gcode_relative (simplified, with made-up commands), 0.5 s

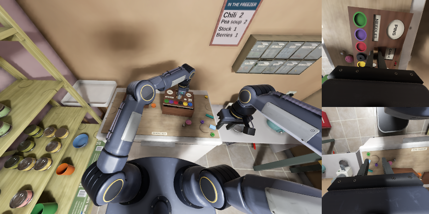R 292 -292 263, 0 0 -100, 0 100 0, 38. L 582 -113 157, 8 5 -100, 99 -12 7, 11. Base. Head 2 53. Camera 47 0 737, 60 2 -80, 4 -100 0

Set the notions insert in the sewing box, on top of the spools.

T2 G91 G1 X1.2 Y-3.2 Z-4.2 A0.0 B-0.1 C-0.1 S0.0
